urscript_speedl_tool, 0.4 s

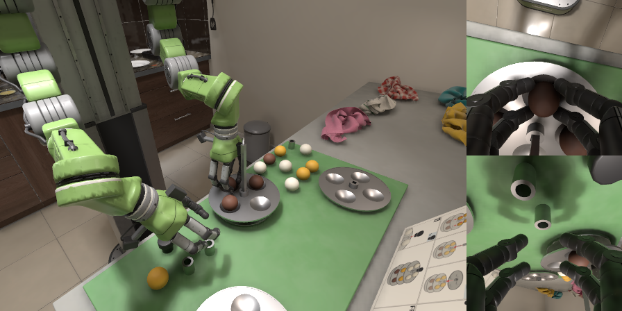R -78 410 349, 53 79 31, -51 0 86, 34, tips 18 -25 147, 18 25 147, -18 26 147, -18 -25 147. L -27 437 538, 0 100 0, 53 0 84, 21, tips 19 18 146, 18 -19 146, -18 -19 146, -18 18 146. Base. Camera 503, -2 55 84, 100 3 0

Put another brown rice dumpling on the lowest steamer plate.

speedl(in_tool([0.000, 0.000, 0.000, 0.00, 0.00, 0.00]), a=5) # right
rq_move(186) # right
set_thumb([0.000, 0.000, 0.000]) # right
set_index([0.000, 0.000, 0.000]) # right
set_middle([0.000, 0.000, 0.000]) # right
set_ring([0.000, 0.000, 0.000]) # right
speedl(in_tool([0.000, 0.000, 0.000, 0.00, 0.00, 0.00]), a=5) # left
rq_move(184) # left
set_thumb([0.000, 0.015, 0.000]) # left
set_index([0.000, -0.014, 0.000]) # left
set_middle([0.000, -0.014, 0.000]) # left
set_ring([0.000, 0.016, 0.000]) # left
set_base([0.000, 0.000, 0.000])
